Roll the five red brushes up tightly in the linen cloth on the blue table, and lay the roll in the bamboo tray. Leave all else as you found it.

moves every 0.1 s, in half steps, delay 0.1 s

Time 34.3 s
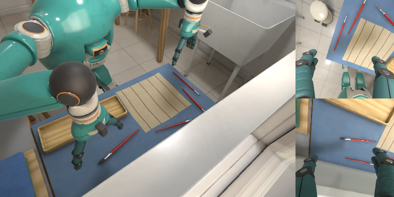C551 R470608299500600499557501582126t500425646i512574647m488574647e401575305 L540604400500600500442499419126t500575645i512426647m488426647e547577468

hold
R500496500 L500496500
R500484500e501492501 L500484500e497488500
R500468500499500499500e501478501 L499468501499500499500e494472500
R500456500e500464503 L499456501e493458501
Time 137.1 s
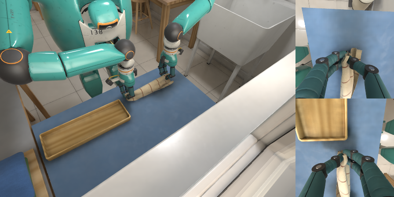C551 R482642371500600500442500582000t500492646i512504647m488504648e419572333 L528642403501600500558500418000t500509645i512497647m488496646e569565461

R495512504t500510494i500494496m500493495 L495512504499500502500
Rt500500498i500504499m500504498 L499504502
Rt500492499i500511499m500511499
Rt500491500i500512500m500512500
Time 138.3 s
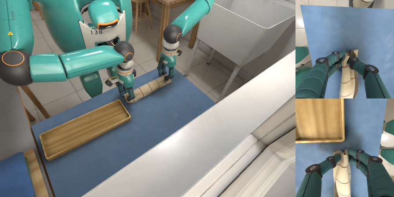C551 R481645372500600500442500582017t500482645i512516647m488517646e418574334 L527645404500600500558500418000t500508645i512497647m488496646e569567462

R500494500t500490500i500510500m500509500
R501486498t500491500m500509500
R501482498
R504480497
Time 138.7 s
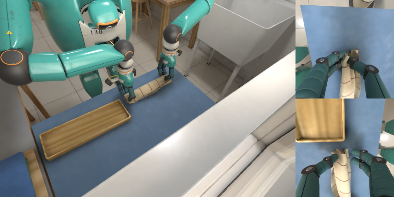C551 R481643372500600500442500582033t500474645i512524647m488524646e418573333 L527645404500600500558500418000t500508645i512497647m488496646e569567462

R505476496
R506474494
R502484497
hold
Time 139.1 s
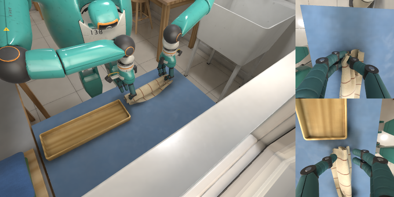C551 R482638371500600500442501582036t500473645i512526647m488526646e419570333 L527644404500600500558500418000t500508645i512497647m488496646e569567462

R500500500
hold
R500502500t500499500i500501500m500501500
R501514503
R502526505
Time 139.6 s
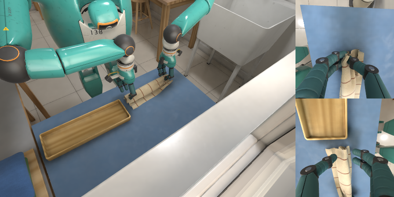C551 R482638371500600500442500582036t500473645i512526647m488526646e419570333 L527645404500600500558500418000t500508645i512497647m488496646e569567462

R502530505
R502526501
R500524500
R500522500
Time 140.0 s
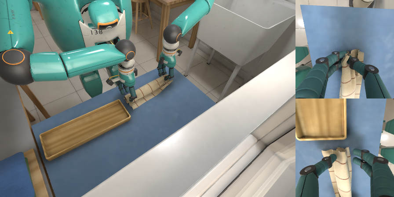C551 R483643372500600500442500582038t500472645i512527647m488527646e419573334 L527645404500600500558500418000t500508645i512497647m488496646e569567462

R500514500
hold
hold
hold
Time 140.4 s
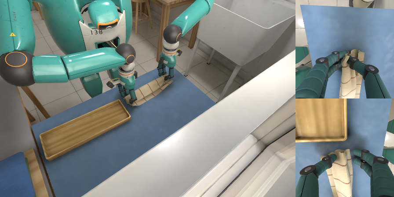C551 R483647372500600500442500582038t500472645i512527647m488527646e419575334 L527645404500600500558500418000t500508645i512497647m488496646e569567462

hold
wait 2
R500502500
R500504500
R500504500
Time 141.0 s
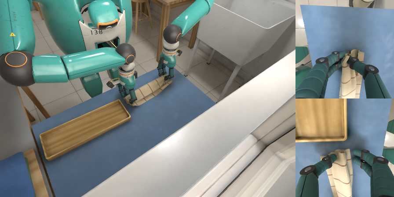C551 R483647372500600500442500582038t500472645i512527647m488527646e419575334 L527645404500600500558500418000t500508645i512497647m488496646e569567462

R500504500
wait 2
Rt500504500i500495500m500495500
hold
R500502500t500504500
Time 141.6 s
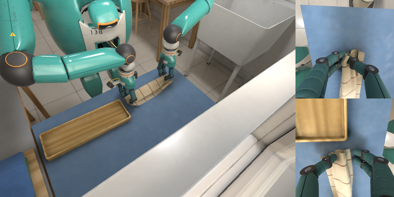C551 R483647372500600500442500582036t500473645i512526647m488525646e419575334 L527645404500600500558500418000t500508645i512497647m488496646e569567462

Rt500505500i500495500m500495500
Rt500505500i500495500m500495500
Ri500495500
Rt500505500i500495500m500495500
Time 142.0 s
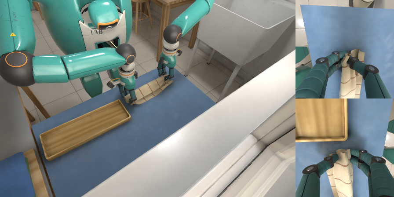C551 R483647372500600500442500582026t500477645i512522647m488520646e419575334 L527645404500600500558500418000t500508645i512497647m488496646e569567462

Rt500505500i500495500m500495500
Rt500505500i500495500m500495500
Rt500505500i500495500m500495500
Rt500506500i500495500m500495500
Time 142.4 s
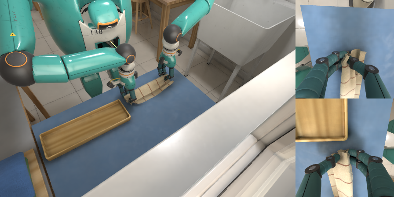C551 R483647372500600500442501582018t500481646i512516647m488515647e419575334 L527645404500600500558500418000t500508645i512497647m488496646e569567462

R497502501t500506500i500494500m500494500
Rt500506500i500494500m500494500 Lt500489495i500511495m500506497
Rt500506500i500494500m500494500 Lt500491496i500509496m500505498
R500502500t500506499i500494499m500493499 Li500510496
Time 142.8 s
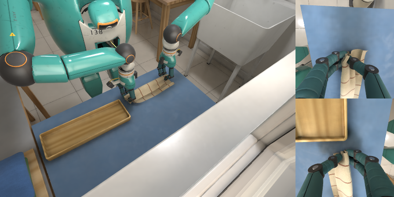C551 R483646372501600500442501582007t500486646i512510647m488511647e419575334 L527645404500600500558500418000t500509645i512497647m488496646e569567462

Rt500507499i500494499m500493499
Rt500507499i500494500m500493499
Rt500504499m500493499 Lt500490495i500510495
Ri500499500m500497499 Lm500506497
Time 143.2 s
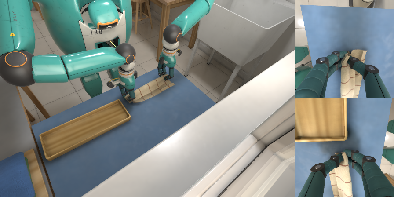C551 R483646372500600500442500582000t500490647i512505647m488507648e419575334 L527644404500600500558500418000t500509645i512497648m488496646e569567462

Rt500509496i500495497m500492496 Lt500489495i500511495
hold
Rm500492497
Ri500495498 Lm500507497
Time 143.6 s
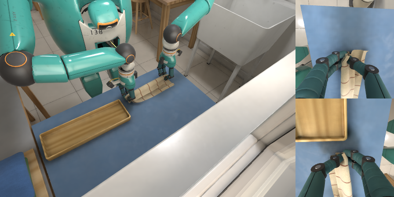C551 R483646372500600500442500582000t500491646i512504647m488506647e419575334 L527644404500600500558500418000t500509645i512497647m488496646e569567462

hold
Lt500488495
Lt500488494i500512494
hold
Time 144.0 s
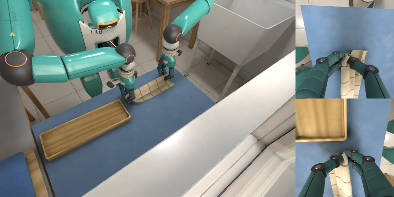C551 R483646372500600500442500582000t500491646i512504647m488506647e419575334 L527644404500600500558500418000t500509645i512497647m488496646e569567462

R500498500 L500496500t500487494m500508497
R500484500501502503500 L501482498
R500470500 L500470500
R499464502t500508497i500494498 L499464502m500508496
R493462505t500509496i500493497m500493497 L495462504
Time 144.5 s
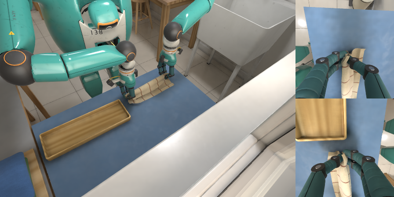C551 R483643372499600500443500582000t500491646i512504647m488504647e419573334 L527641404500600500558500418000t500509645i512497647m488496646e570565463

R486454508t500510496 L489458508
R483452514t500511495i500492496m500492496 L488454509e504470497
R483454514t500512495m500491496 L488456509
R487464511i500491496 L489466508
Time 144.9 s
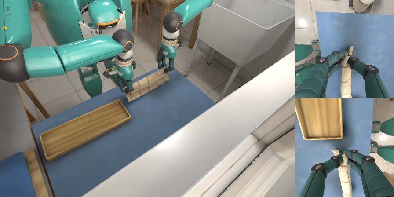C551 R480634374499600500443500582000t500492646i512504647m488504647e419569332 L525632405500600500558499418000t500509645i512497647m488496646e571559463

R493482505t500513494i500490496m500490496
Rt500514493i500490495m500489495 L499496502
Ri500489495
R500500500
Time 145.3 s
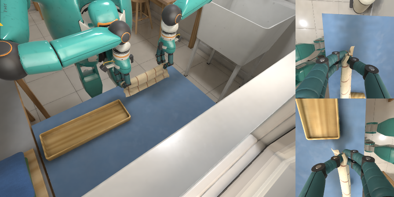C551 R478629375499600500443500582000t500492646i512504647m488504647e418566331 L523627407500600500558500418000t500509645i512497647m488496646e571557463

hold
hold
hold
hold
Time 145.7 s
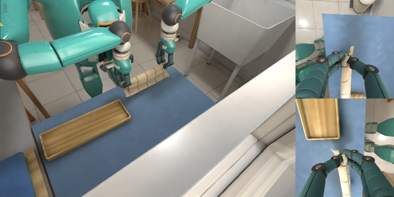C551 R478629375499600500443499582000t500492646i512504647m488504647e418566331 L523627407500600500558500418000t500509645i512497647m488496646e571557463

hold
hold
hold
hold
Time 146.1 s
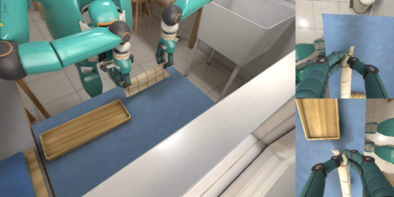C551 R478629375499600500443499582000t500492646i512504647m488504647e418566331 L523627407500600500558500418000t500509645i512497647m488496646e571557463

hold
hold
hold
hold
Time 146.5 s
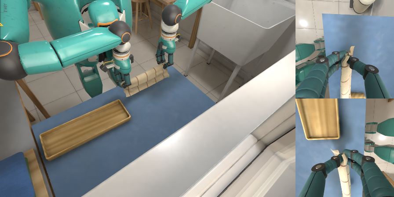C551 R478629375499600500443499582000t500492646i512504647m488504647e418566331 L523627407500600500558500418000t500509645i512497647m488496646e571557463

hold
hold
hold
hold
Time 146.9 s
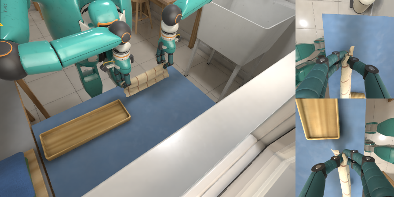C551 R478629375499600500443499582000t500492646i512504647m488504647e418566331 L523627407500600500558500418000t500509645i512497647m488496646e571557463

hold
hold
hold
hold
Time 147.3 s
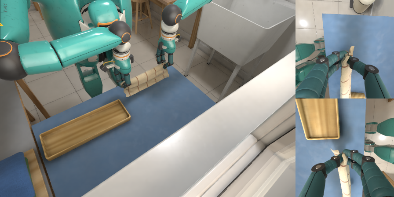C551 R478629375499600500443499582000t500492646i512504647m488504647e418566331 L523627407500600500558500418000t500509645i512497647m488496646e571557463

hold
hold
hold
hold
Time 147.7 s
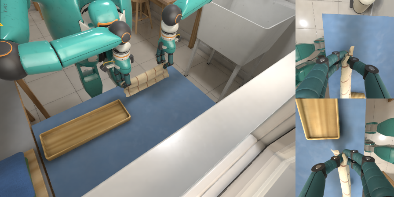C551 R478629375499600500443499582000t500492646i512504647m488504647e418566331 L523627407500600500558500418000t500509645i512497647m488496646e571557463

hold
hold
hold
hold
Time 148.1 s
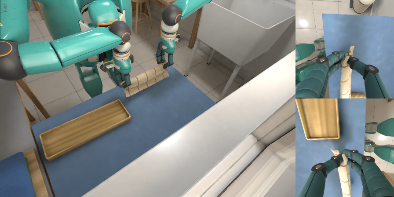C551 R478629375499600500443499582000t500492646i512504647m488504647e418566331 L523627407500600500558500418000t500509645i512497647m488496646e571557463

hold
hold
hold
hold
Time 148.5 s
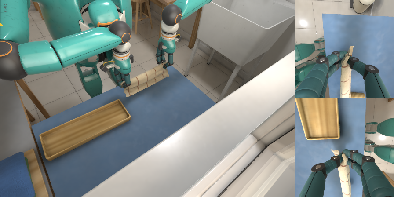C551 R478629375499600500443499582000t500492646i512504647m488504647e418566331 L523627407500600500558500418000t500509645i512497647m488496646e571557463

hold
hold
hold
hold
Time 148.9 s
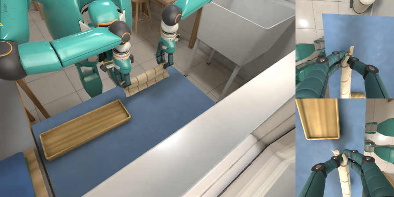C551 R478629375499600500443499582000t500492646i512504647m488504647e418566331 L523627407500600500558500418000t500509645i512497647m488496646e571557463

hold
R483500490502500501500 L483500490502500501500
R462500481503500502500 L462500478503500502500
R438500467505502503500 L440500464507500504500
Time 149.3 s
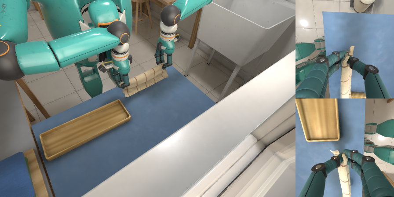C551 R476629374498600501443498582000t500492646i512504647m488504647e417566331 L521628405499600501558501418000t500509645i512497647m488496646e571558461

R421500458507502504500 L424500455509502505500
R411500455509502505500 L413500451508502507500
R407500453510502506500 L408502451508502507500
R407500453510502506500e394470498 L410502452509502505500e445516405
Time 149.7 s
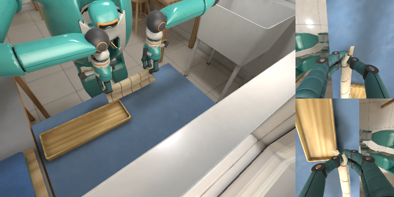C551 R459629365496600506444492583000t500492646i512504647m488504647e398564327 L504628396496600507557508418000t500509645i512497647m488496646e564563443

R407500453509502508500 L411502450509502505500
R409500454508500507500 L411500450509502508500
R409502454508500507500 L409500449509502508500
R409500454510502506500 L411500450508502507500
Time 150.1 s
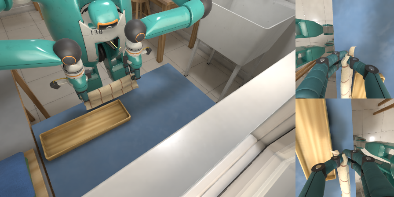C551 R439629355491599513445484582000t500492646i512504647m488504647e375558328 L484628385491599514555517418000t500509645i512497647m488496646e551567424

R411500455510502506500 L413502451508502507500
R419504457508502507500 L422506456508500507500
R432508462506502506500 L434510463506500506500
R446514470506500506500 L449516469506500506500
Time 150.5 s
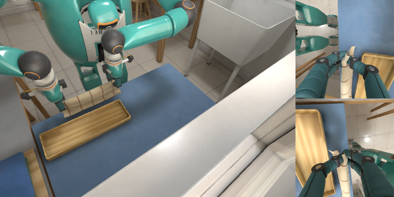C551 R420630346487597520447476582000t500492646i512504647m488504647e358551334 L466629375487597521553524419000t500509645i512497647m488496646e535570410

R459518475507500504500 L462520474506500506500
R470522472507500504500 L472522473506500506500
R479520468506500506500 L479520468504500505500
R498512467 L496512466
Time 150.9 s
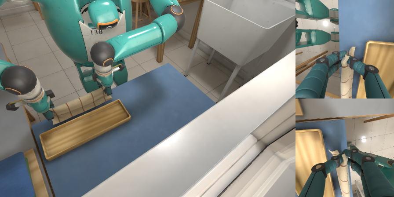C551 R412634340484596525448470580000t500492646i512504647m488504647e353550336 L458633369484595526552531420000t500509645i512497647m488496646e524572405

R512506466e519504490 L512504466
R521502466 L521502466
R523500467 L523502467500500500500
R523502467 L523502467
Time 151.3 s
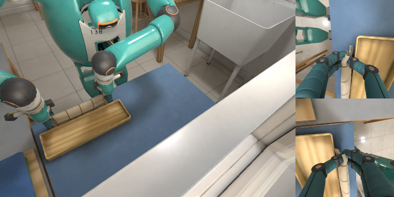C551 R414635332483595526449469580000t500492646i512504647m488504647e356551334 L461634362483595526552531420000t500509645i512497647m488496646e520572403

R521502466 L521502466
R518508471499500497500 L518510471498500499500
R514516478497500496500 L514518478497500498500
R510520483493500496500 L512520484493500496500
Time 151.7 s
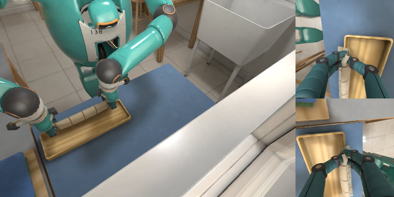C551 R419636326484595526448470580000t500492646i512504647m488504647e361554332 L465636355483595526552531420000t500509645i512497647m488496646e517571401

R512520484491500495500 L511520485491500492500
R512518484488500493500 L511518485489500491500
R510516483484500491500 L510516483484500491500
R509512484482500487500 L512510484481500489500
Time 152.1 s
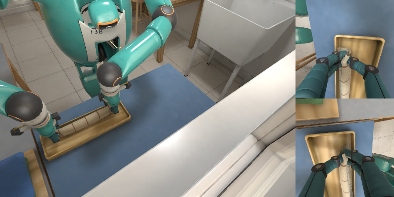C551 R421641322488598519447478582000t500492646i512504647m488504647e362556332 L467640351488597519553522418000t500509645i512497647m488496646e516571401

R510508483480500487500 L512506484482500487500
R510504483482500487500 L510506483482500487500
R510504483481500489500 L510506483481500489500
R510504483481500489500 L512504484483500490500
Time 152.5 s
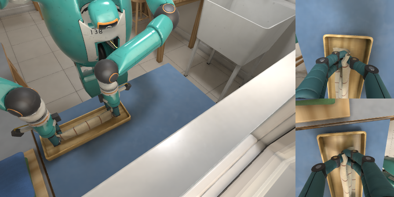C551 R424642318497600505446494584000t500492646i512504647m488504647e359556333 L470642347497600505554506416000t500509645i512497647m488496646e518570401

R511504485484500488500 L511504485485500489500
L505502491491500492500
R500502496497500498500
hold
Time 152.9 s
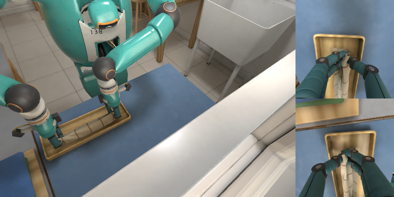C551 R426643315503600496446505584000t500492646i512504647m488504647e357555334 L472642345503600496554495416000t500509645i512497647m488496646e519569401

hold
hold
hold
Rt500512494i500491495m500490495
